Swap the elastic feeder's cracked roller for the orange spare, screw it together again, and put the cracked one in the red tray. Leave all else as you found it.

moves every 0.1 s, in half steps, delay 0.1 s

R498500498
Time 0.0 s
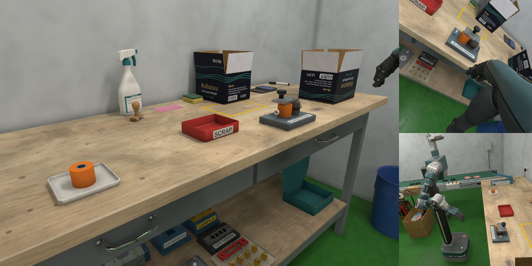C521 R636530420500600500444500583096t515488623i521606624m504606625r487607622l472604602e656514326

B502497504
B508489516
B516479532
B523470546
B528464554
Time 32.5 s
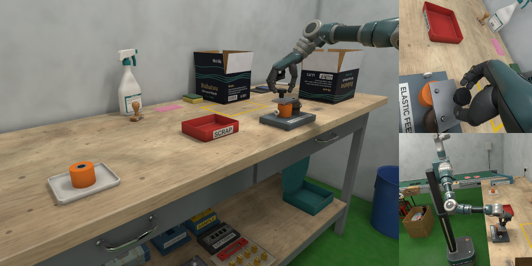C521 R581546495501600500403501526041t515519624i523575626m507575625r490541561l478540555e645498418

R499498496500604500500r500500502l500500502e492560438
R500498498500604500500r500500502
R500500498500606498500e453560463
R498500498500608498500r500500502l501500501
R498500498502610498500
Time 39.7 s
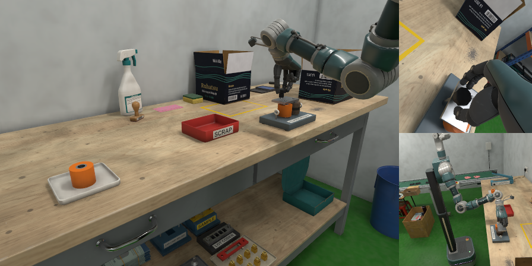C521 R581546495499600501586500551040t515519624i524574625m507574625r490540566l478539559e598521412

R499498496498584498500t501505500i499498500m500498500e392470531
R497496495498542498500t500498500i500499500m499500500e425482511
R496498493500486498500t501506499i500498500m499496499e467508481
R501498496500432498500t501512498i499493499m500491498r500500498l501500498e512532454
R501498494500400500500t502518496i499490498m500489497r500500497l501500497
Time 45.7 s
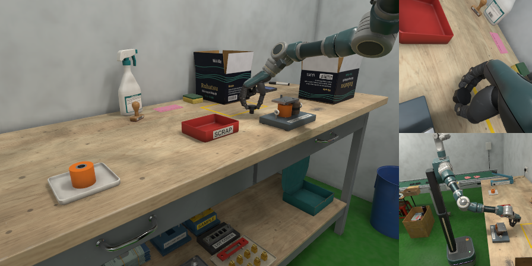C521 R556564502500600500401500517028t515525624i525567626m506568626r490542556l478542551e620499432

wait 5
R501496496
hold
hold
hold
R499506496
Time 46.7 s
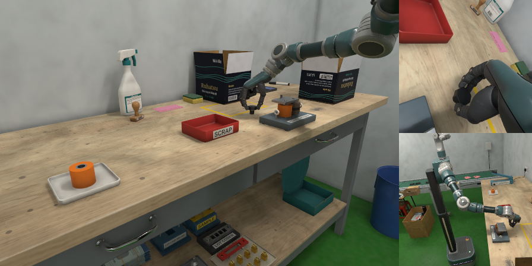C521 R556564502500600500401500517028t515525624i525567626m506568626r490542556l478542551e621499432

R497514497
R497518497
R500514498
R502512498
R501510496t501513497i498494498m500493497
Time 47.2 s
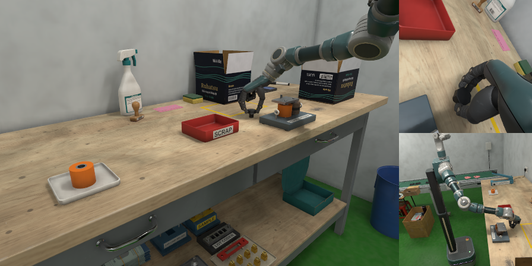C521 R556568503500600500401500517028t515525624i525567626m506568626r490542556l478542551e618500432

R499506496502502500500t500504499i499498499m500498499
R501502496t500499500i500501500m500501500
R501502496500502500500t500499500i501501500m500502500
Rt500499500i501502500m500502500
Rt500498500i500502500m500502500
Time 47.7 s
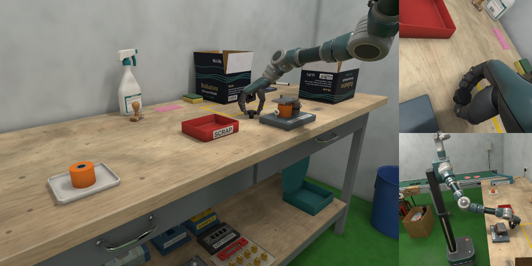C521 R556570503500600500402500518032t515523624i525569625m506570626r490542556l478542551e618501431

Rt500495500i500506500m500505500r500499502l500499501
Rt500493500i499508500m500507500r500497503
Rt500495500i499506500r500498506l501498505
Rl501499503
R501490496r500500503l501499506
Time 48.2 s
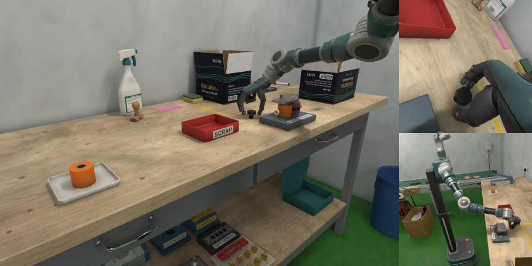C521 R556570502500600500402500518046t515516624i524577625m506578626r490540561l478540554e618501431

R501472496r500500502
R501450496r500500502l500499504
R502430498r500500502l500500502
R509418494500504500500t500495500i500505500m500505500r500500502
R522414489500512500500t500490500i500511500m500510500r500500502
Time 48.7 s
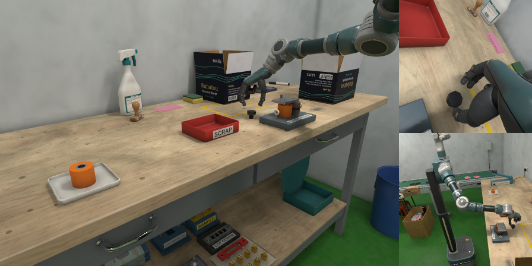C521 R556556502500600500402500520049t515515624i524579625m506579626r490540565l478539559e625496432

R537426483500522500500t500489500i500511500m500511500
R549446479498532500500
R555468473498536500500
R555482473500536500500
R555492473500536500500
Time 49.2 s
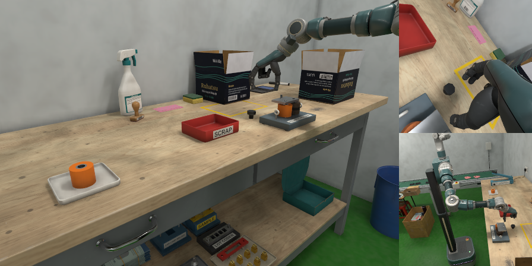C521 R568543498500600501411499545070t515504624i524589625m506590626r490540566l479539560e646484428

R555498473498538498500
R555500473498538498500
R555500473500538500500
R550504476500534500500
R533514482500528500500
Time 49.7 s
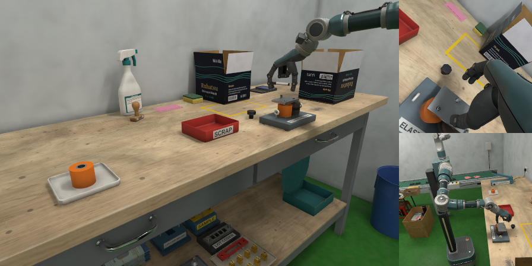C521 R582543492499600500431499572070t515504624i524589625m506590626r490540566l479539560e658482417

R514518491500518498500
R503512495500508498500
hold
hold
hold
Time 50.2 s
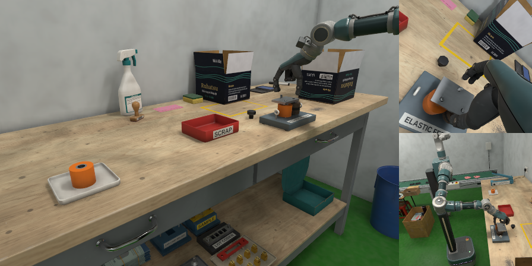C521 R584546491500600500437500578070t515504624i524589625m506590626r490540566l479539560e659484415

R500510498
R498522498
R498528498500498500500
R497526497t500504500i500497500m500497500
R497524497t500510500i500492500m500492500
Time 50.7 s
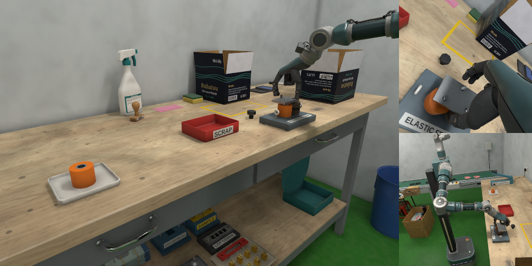C521 R584551491500600500436500577069t515505624i524589625m506589626r490540566l479539560e657486415

R499520496t500512500i500488500m500488500
Rt500503500i500499500m500499500
R501502496t500507500i500498500m500499499r500501498l500500499
Rt501516498i499495499m500495498r500500497l501500497
Rt501519497i499491499m500491498r500500497
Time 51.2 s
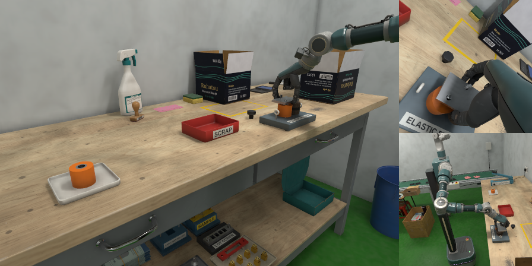C521 R584554491500600500436500577055t515513624i524583625m506584625r490540564l479539558e657487415

Rr500500497l501501497
Rt501520497i499487499m500488498r500500497
Rr500500497l500500498
Rr500500497l500500498
hold
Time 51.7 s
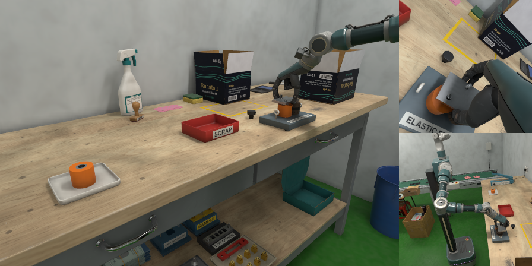C521 R584554491500600500436500577054t515514624i523582625m506582625r490540559l479540554e657487415

Rm499490498r500501497l500501498
hold
R498500498
Rr499501499l500501498
hold
hold
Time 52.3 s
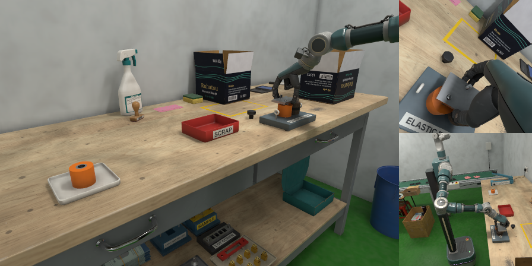C521 R584554491500600500436500577054t515514624i523582625m506582625r490542556l478542551e656487415

R501484496r500502499
R499468494e507482505
R481454490503500497500e504480509
R463450480506500492500
R432466464510498488500
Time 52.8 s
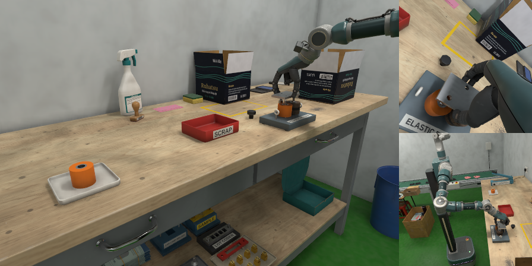C521 R581546490502600502437500577054t515514624i523582625m506582625r490543556l478542551e657484416

R412488454513498483500
R405504452514500482500
R410514455516500482500
R428536463514500482500
R449556473513500485500
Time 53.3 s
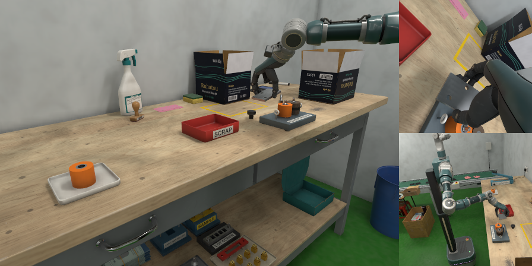C521 R559549479519597515437500577054t515514624i523582625m506582625r490543556l478542551e643496421

R473568481511498487500
R489568488510498490500
R499556494506500492500
R499538496505500497500
R500518498
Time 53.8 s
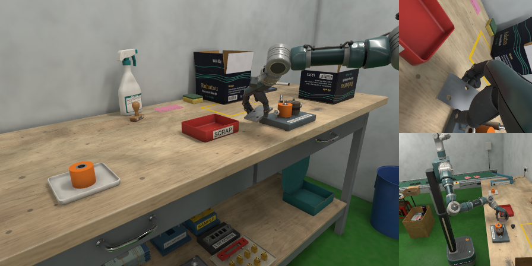C521 R556564477527594522436500577054t515514624i523582625m506582625r490543556l478542551e635507417

hold
hold
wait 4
R502496498
hold
hold
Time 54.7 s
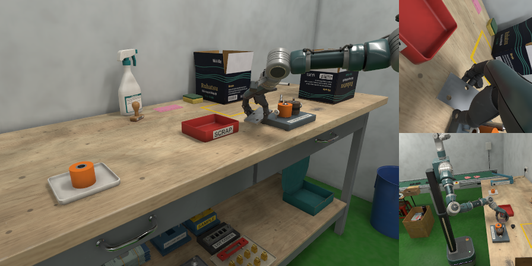C521 R556565478527594523436500577054t515514624i523582625m506582625r490543556l478542551e635507417

hold
R499506496500498500500
R497512497500496502500
R499516496
R499514496
R499514496
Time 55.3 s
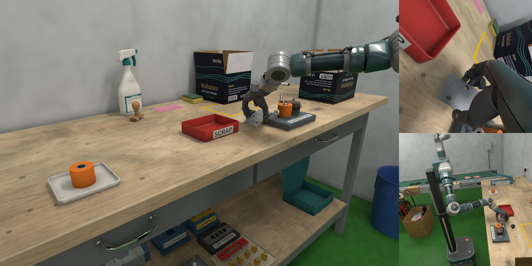C521 R556568477526594523435499576054t515514624i523582625m506582625r490543556l478542551e635508416

R499512496t501516498i500491500m500493500
R499506496502500502500t500505500i500497500m500498500
Rt500499500i500501500m500501500
R502498498500502500500t500499500
Rt500499500i500502500m500502500
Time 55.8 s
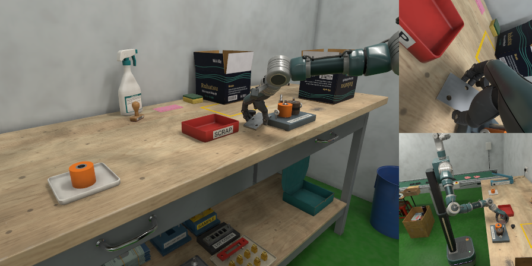C521 R556570477526594524435498576057t515512624i524584625m506584625r490543556l478542551e634509415

Rt500498500i500502500m500502500
Rt500493500i500505500m500505500r500499501l500499501
Rt500492500i500505500m500505500r500499502
Rt500494500r500498506l501498505
Rt500498500i500501500r500499504l500499504
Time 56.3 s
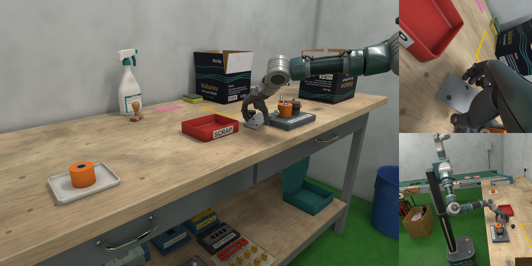C521 R556570477526594523436499577071t514504625i524590625m506589625r490542558l478540553e634509415

R499488496r500499507l501498504
R499468496r500499505l500499504
R503444497r500499503l501500504
R506424501m500499500r500500502
R517414504499504504500
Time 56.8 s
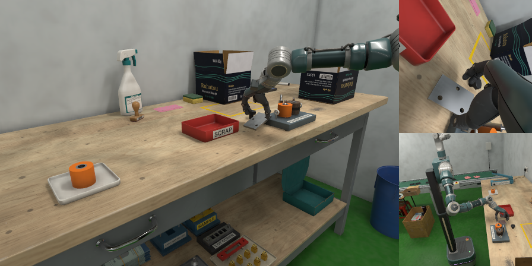C521 R556560478526594524436498577071t514504625i524590625m506590625r490540565l479539559e637505417

R533416511495510507500t501506500i500497500m500497500r499500500
R558432520492518512500t501502500r499500500
R578448529489524517500t501504500m500498500r500499500
R592468535488528519500t500511500i500494500m500493499r500500498l500500498
R595484538486528522500t500503500i500498500m500498500r501500500l500499500
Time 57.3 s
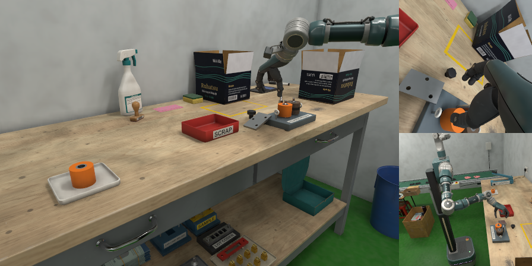C521 R572544484516598513450497586060t515510625i524586625m506585625r490540565l479539559e651492418

R595494538486528522500t500497500i500501500m500501500r500500501
R592496537488528519500l500500501
R572506527491524516500
R542518513494516512500
R517518504497510505500
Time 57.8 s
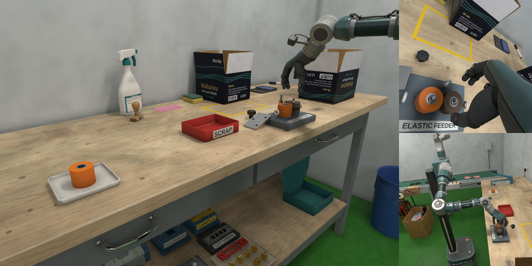C521 R591545492500600501470499595064t515507625i524586625m506586625r490540566l478539560e658491409

hold
R500502498
R499500496500500500500
hold
hold
R500508498
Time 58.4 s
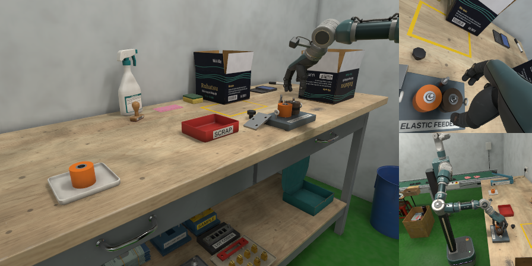C521 R592546492500600500472500596064t515507625i524586625m506586625r490540566l478539560e658492409

R498526498
R497538497e494508499
R499542496
R499538496t500506500i500494500m500494500
R500534498t500511500i500488500m500488500
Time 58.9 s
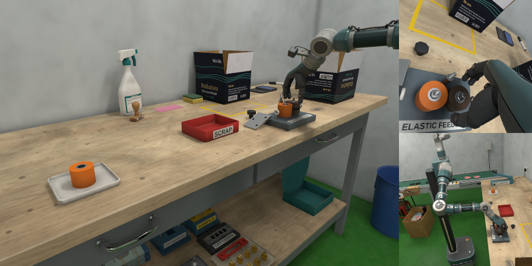C521 R592555492500600500472500596062t515508625i524585625m506585625r490540566l478539560e656495408

R500520498t500511500i500488500m500488500
R499508496t500500499i500499500m501500500
Rt500504499i500500499m500500499r500500499l501500499
Rt501511498i499497499m500496498r500500497l501500497
Rt501516498i499493499m500492498
